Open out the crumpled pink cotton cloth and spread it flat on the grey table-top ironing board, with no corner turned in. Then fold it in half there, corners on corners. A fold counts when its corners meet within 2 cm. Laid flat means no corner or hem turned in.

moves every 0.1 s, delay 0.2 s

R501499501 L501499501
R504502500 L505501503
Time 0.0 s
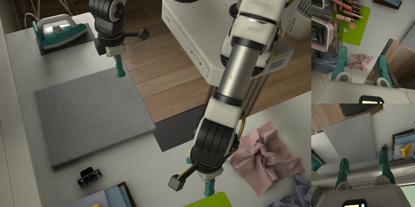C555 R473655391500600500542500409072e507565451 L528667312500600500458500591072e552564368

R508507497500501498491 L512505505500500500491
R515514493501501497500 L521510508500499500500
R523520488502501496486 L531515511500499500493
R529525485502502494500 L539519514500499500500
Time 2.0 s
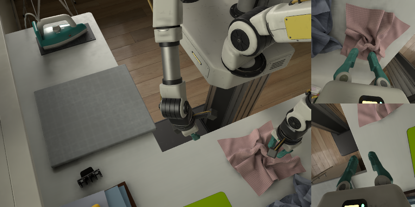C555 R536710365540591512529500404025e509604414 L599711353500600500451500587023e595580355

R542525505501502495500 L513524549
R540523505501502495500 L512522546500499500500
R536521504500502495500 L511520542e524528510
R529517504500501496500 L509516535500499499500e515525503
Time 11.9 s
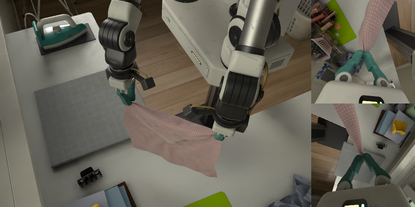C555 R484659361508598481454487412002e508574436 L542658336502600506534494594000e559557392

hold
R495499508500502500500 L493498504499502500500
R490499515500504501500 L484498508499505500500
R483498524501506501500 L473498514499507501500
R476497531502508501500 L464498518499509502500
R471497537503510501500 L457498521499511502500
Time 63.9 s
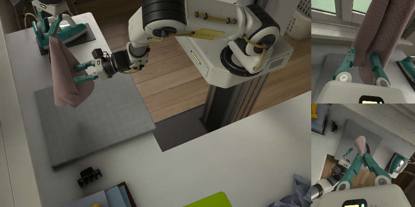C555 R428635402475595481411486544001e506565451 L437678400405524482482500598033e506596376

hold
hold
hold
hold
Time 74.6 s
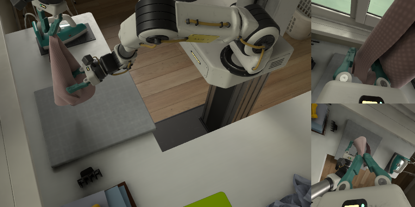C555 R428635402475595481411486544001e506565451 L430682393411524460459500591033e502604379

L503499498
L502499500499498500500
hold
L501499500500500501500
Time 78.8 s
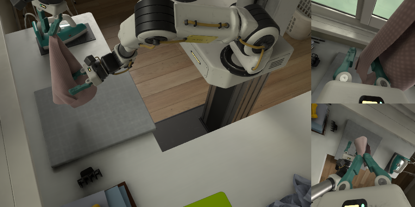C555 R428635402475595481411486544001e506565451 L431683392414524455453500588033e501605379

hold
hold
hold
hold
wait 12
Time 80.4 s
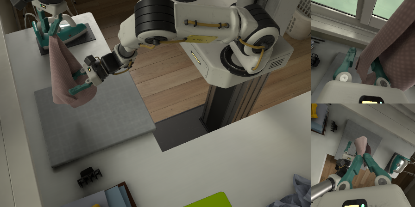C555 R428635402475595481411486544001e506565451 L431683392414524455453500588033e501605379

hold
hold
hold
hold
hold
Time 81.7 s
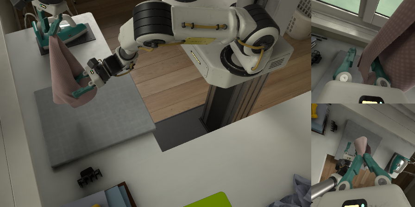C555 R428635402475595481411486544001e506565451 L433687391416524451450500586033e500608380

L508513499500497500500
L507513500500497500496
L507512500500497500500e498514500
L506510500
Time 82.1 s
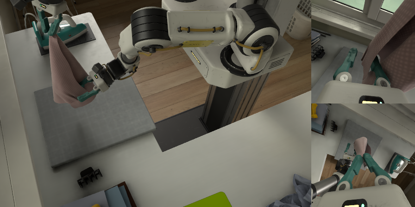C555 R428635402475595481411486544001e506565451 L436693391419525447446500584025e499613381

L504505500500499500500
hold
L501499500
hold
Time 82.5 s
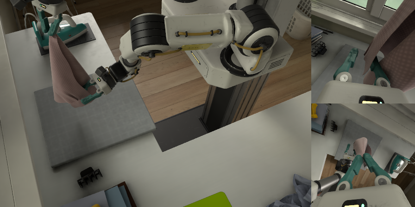C555 R428635402475595481411486544001e506565451 L438697391420524445443500582024e498618382

hold
hold
hold
hold
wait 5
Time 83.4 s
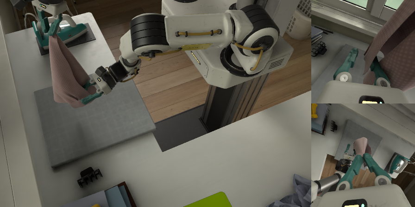C555 R428635402475595481411486544001e506565451 L438697391420524445443500582024e498618382

hold
hold
hold
hold
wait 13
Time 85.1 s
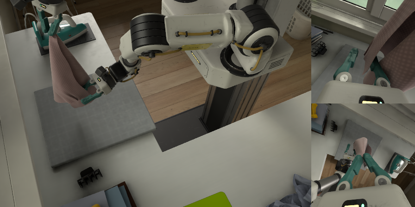C555 R428635402475595481411486544001e506565451 L438697391420524445443500582024e498618382

hold
hold
hold
hold
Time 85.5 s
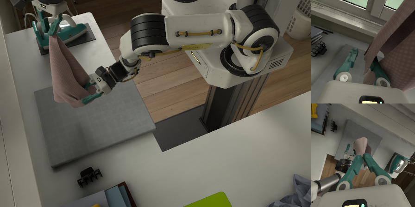C555 R428635402475595481411486544001e506565451 L438697391420524445443500582024e498618382

hold
hold
hold
hold
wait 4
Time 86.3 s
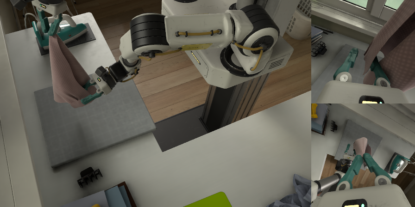C555 R428635402475595481411486544001e506565451 L438697391420524445443500582024e498618382

hold
hold
hold
hold
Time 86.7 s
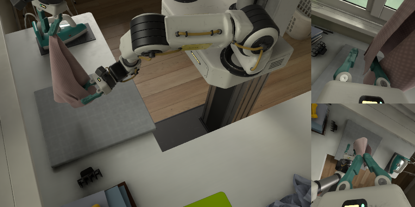C555 R428635402475595481411486544001e506565451 L438697391420524445443500582024e498618382

hold
hold
hold
hold
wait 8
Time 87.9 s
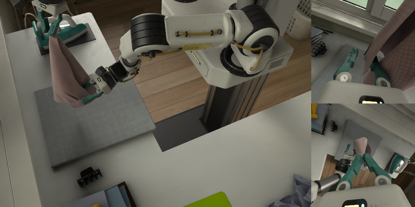C555 R428635402475595481411486544001e506565451 L438697391420524445443500582024e498618382

hold
hold
hold
hold
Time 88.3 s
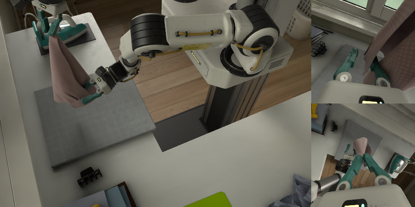C555 R428635402475595481411486544001e506565451 L438697391420524445443500582024e498618382

hold
hold
hold
hold
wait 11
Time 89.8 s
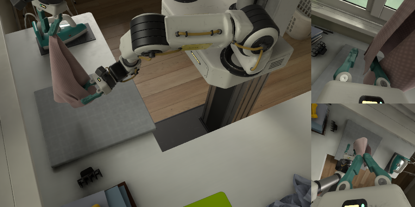C555 R428635402475595481411486544001e506565451 L438697391420524445443500582024e498618382

hold
hold
hold
hold
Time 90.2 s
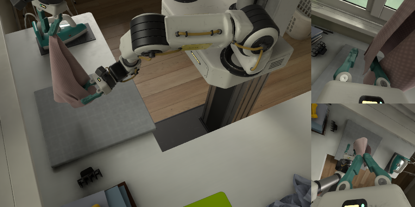C555 R428635402475595481411486544001e506565451 L438697391420524445443500582024e498618382

hold
hold
hold
hold
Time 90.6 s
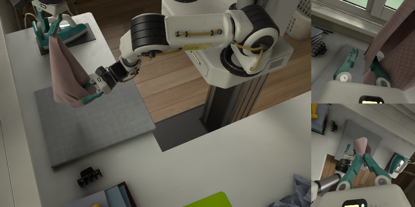C555 R428635402475595481411486544001e506565451 L438697391420524445443500582024e498618382

hold
hold
hold
hold
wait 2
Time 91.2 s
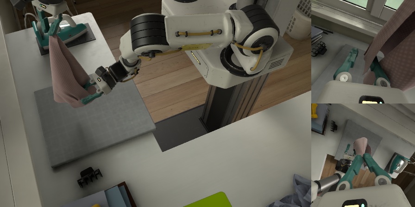C555 R428635402475595481411486544001e506565451 L438697391420524445443500582024e498618382

hold
hold
hold
hold
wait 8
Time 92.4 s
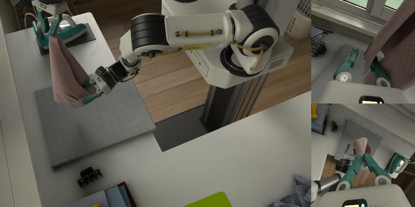C555 R428635402475595481411486544001e506565451 L438697391420524445443500582024e498618382

hold
hold
hold
hold
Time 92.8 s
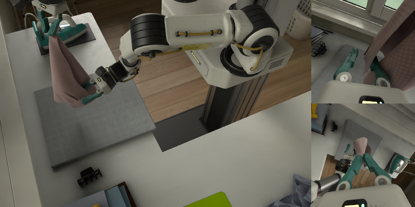C555 R428635402475595481411486544001e506565451 L438697391420524445443500582024e498618382

hold
hold
L502499501500500500492
L503499501500500500485
L503498502
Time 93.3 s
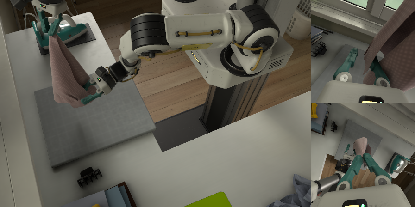C555 R428635402475595481411486544001e506565451 L438697391420524445443500582024e498618382

hold
L502499501
L502499500500500500492
hold
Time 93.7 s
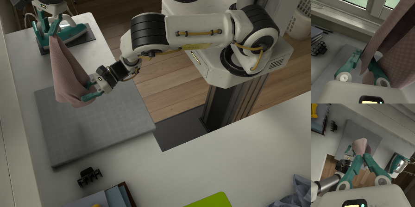C555 R428635402475595481411486544001e506565451 L438697391420524445443500582008e498617382

L502499501
hold
hold
hold
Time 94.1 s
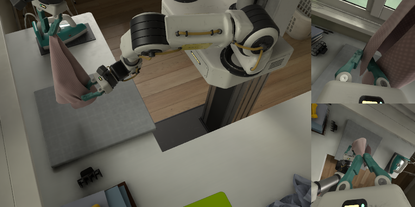C555 R428635402475595481411486544001e506565451 L439697392420525445443500582001e498617382

L501498500
R500499501500499500500 L502496498499501499500
R499499503501498501500 L502494495498503497500
R498499505502496501500 L502491490496506493500
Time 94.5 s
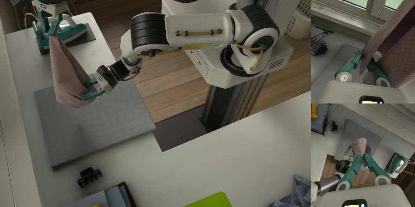C555 R428635402475595481411486544001e506565451 L439696392420525445444501583001e498617382

R497499506502494501500 L502488487494509491500
R495500506502493502500 L503485485493511489500
R494500507502493502500 L504484483493512488500
R494500508503493502500 L503483482493512488500
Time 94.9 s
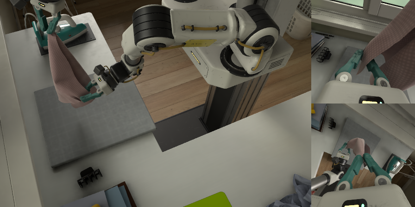C555 R426635404475595482409483537001e506566451 L440693387418530452453512588001e500610379

R494500508503493502500 L502483483492511488500
R493500508503492502500 L501482484492512487500
R492501508503492502500 L500482484492512487500
R492502508503492502500 L499482485493512488500
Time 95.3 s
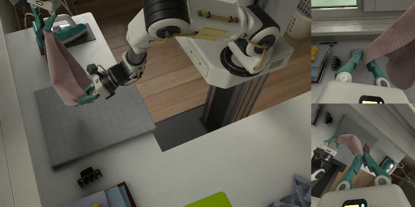C555 R423635407474595483406479527001e504566452 L440686380417541463473529592001e507596374

R491502508503492502500 L498481487493512488500
R490502507503492502500 L497481487492511487500
R489503508503492502500 L495480488492512487500
R489503508503492502500 L494480489493512488500
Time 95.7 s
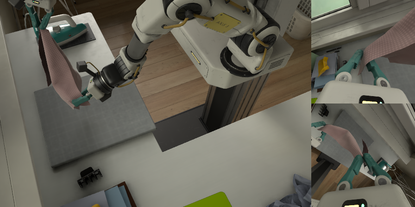C555 R419636410474595484404476514001e502567452 L440678373419552472496542591001e516583374

R488503507503492502500 L494480489493512488500
R488504507503492502500 L493480489492512487500
R487506507503492502500 L491481490492511487500
R486508506503491502500 L490483492493511487500
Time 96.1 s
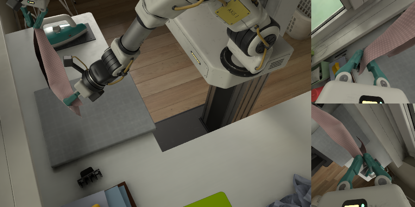C555 R413638413473595485404473501001e498569451 L437670368426564479521551584001e523575377

R484509506502491503500 L488484492493512487500
R484510505502492503500 L486486492493512488500
R483512504503492503500 L485487493492512488500
R482515503503492503500 L484489493492512487500
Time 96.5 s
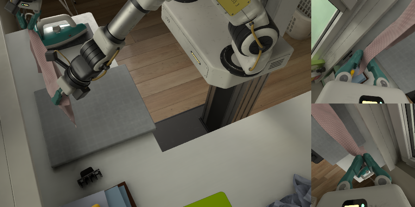C555 R406642415472595486405470488001e493572451 L432663364436575484544553572001e523572386

R481517503503492503500 L482492493492512487500
R480518502503492503500 L480494494492512488500
R480519501503492503500 L479496495492511488500
R482518501502492502500 L480496495493510489500
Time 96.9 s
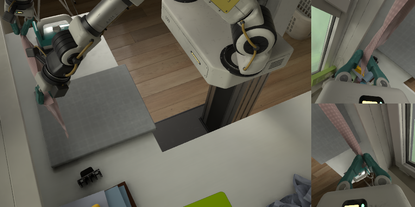C555 R398649417470595487409468475001e486578449 L424659361449585486566550556001e517577394

R484516501502493502500 L483496495494509490500
R488512501501495502500 L488496496495508493500
R493507501501497502500 L492497498497505496500
R497502501 L497498499498502498500
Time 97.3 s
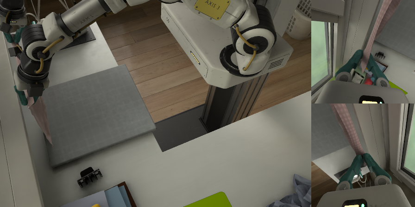C555 R390657417469594487413467464001e479586449 L415658359461591484581542541001e508587393

R500500501500499501500
hold
hold
hold
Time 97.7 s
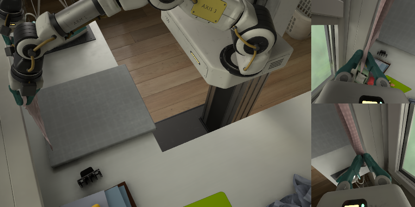C555 R388659417469594486414466462001e477589449 L413657359463591483583541537001e506591392

hold
hold
hold
hold
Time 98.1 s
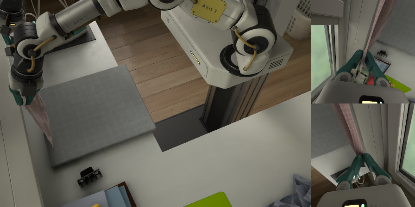C555 R388659417468594486414466462001e477589449 L413658359463591483583541537001e506591392

hold
hold
hold
hold
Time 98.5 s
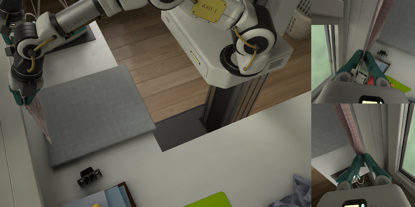C555 R388659417468594486414466462001e477589449 L413657359463591483583541537001e506591392

hold
hold
hold
hold
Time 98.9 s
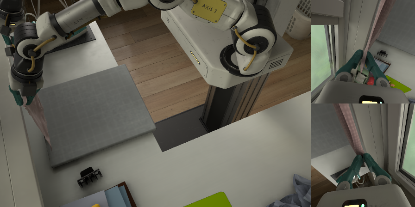C555 R388659417468594486414466462001e477589449 L413658359463591483583541537001e506591392

hold
hold
hold
hold
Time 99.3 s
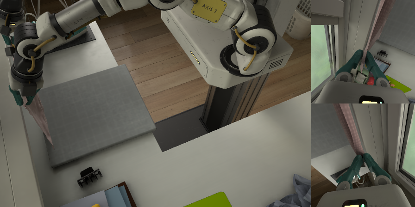C555 R388659417468594486414466462001e477589449 L413658359463591483583541537001e506591392

hold
hold
hold
hold
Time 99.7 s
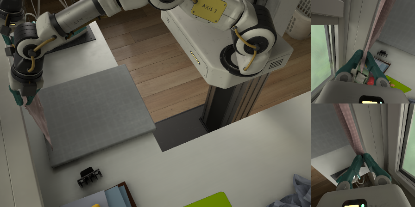C555 R388659417468594486414466462001e477589449 L413658359463591483583541537001e506591392

hold
hold
hold
hold
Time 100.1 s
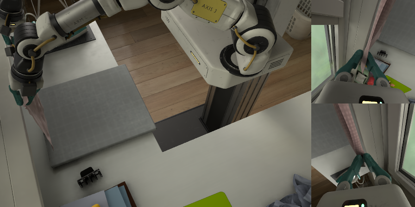C555 R388659417468594486414466462001e477589449 L413658359463591483583541537001e506591392

hold
hold
hold
hold
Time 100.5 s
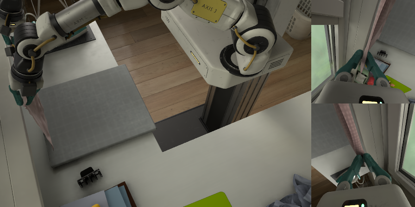C555 R388659417468594486414466462001e477589449 L413658359463591483583541537001e506591392

hold
hold
hold
hold
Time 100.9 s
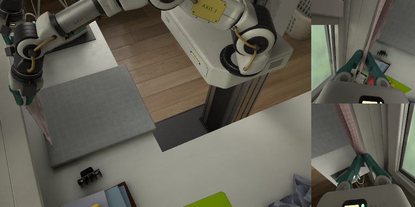C555 R388659417468594486414466462001e477589449 L413658359463591483583541537001e506591392

hold
hold
hold
hold
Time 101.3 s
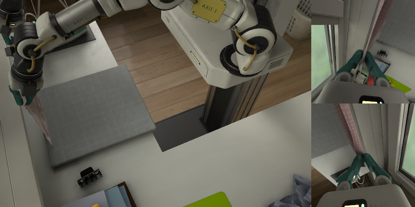C555 R388659417468594486414466462001e477589449 L413658359463591483583541537001e506591392

hold
hold
hold
hold
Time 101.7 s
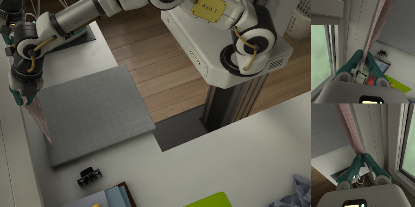C555 R388659417468594486414466462001e477589449 L413658359463591483583541537001e506591392

hold
hold
hold
hold
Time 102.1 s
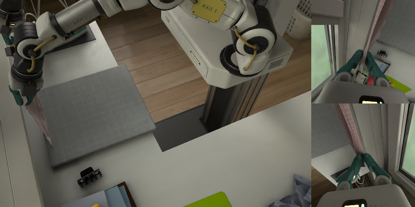C555 R388659417468594486414466462001e477589449 L413658359463591483583541537001e506591392

hold
hold
hold
hold
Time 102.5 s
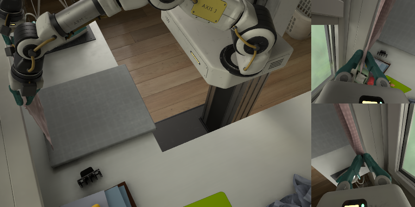C555 R388659417468594486414466462001e477589449 L413658359463591483583541537001e506591392

hold
hold
hold
hold
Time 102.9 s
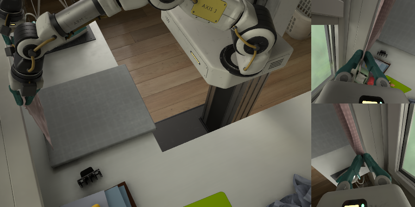C555 R388659417468594486414466462001e477589449 L413658359463591483583541537001e506591392

hold
hold
hold
hold
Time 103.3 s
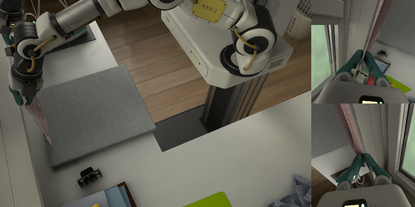C555 R388659417468594486414466462001e477589449 L413658359463591483583541537001e506591392

hold
hold
hold
hold
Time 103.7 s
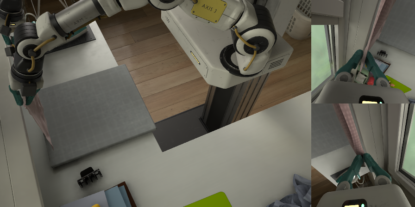C555 R388659417468594486414466462001e477589449 L413658359463591483583541537001e506591392

hold
hold
hold
hold
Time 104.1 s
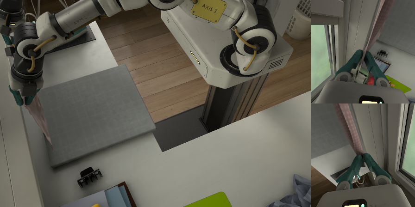C555 R388659417468594486414466462001e477589449 L413658359463591483583541537001e506591392

hold
hold
hold
hold
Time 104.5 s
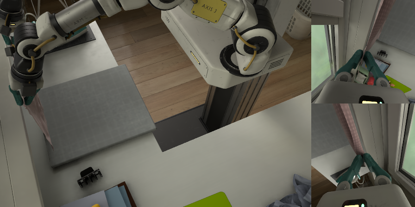C555 R388659417468594486414466462001e477589449 L413658359463591483583541537001e506591392

hold
R508503502501500498500 L507503503501501498500
R514509504502500496500 L513509506502501497500
R521518507504500493500 L520517510503500496500
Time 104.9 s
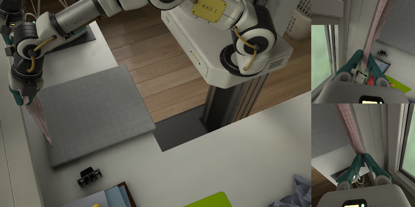C555 R388659417469594486414466462001e477589449 L413658359463591483584541537001e506591392

R526525510505500490500 L525524512503500494500
R528531511505500489500 L527531513503500494500
R529536511505500489500 L528535513502500494500e500500507
R529537512504500490500 L529536512502500494500e499502507
